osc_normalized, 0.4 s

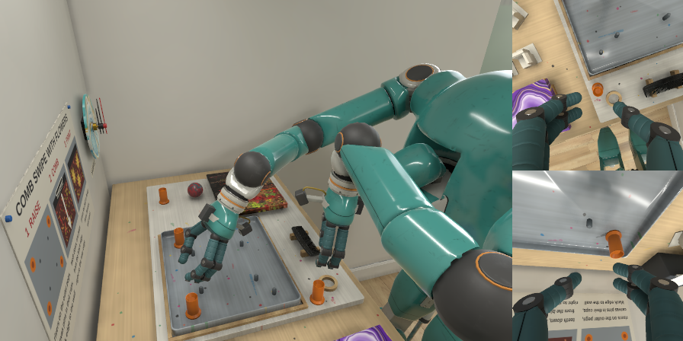R 634 79 113, 57 27 -78, -43 90 0, 42, tips 0 -30 145, 12 28 147, -12 29 147. L 365 104 153, 13 -4 -99, -19 -98 1, 41, tips 0 30 146, 12 -29 146, -12 -29 147. Base. Camera 558 630 613, -9 -88 -46, -99 10 1

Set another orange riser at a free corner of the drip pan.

[0.141, -0.569, -0.002, 0.001, -0.005, -0.171, 0.33, 0.000, 0.000, 0.000, 0.000, 0.000, 0.000, 0.000, 0.000, 0.000, 0.000, 0.000, 0.000, 0.000, 0.000, 0.000, 0.35, 0.000, 0.000, 0.000, 0.000, 0.000, 0.000, 0.000, 0.000, 0.000, 0.000, 0.000, 0.000]
